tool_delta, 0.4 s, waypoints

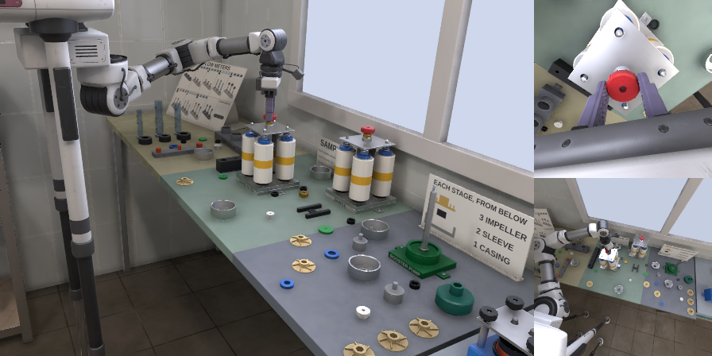R 23 360 1452, 0 100 0, -12 0 -99, 39. Base. Camera 588, 1 36 93, 100 -4 0

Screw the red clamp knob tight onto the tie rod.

R500500500499501525510
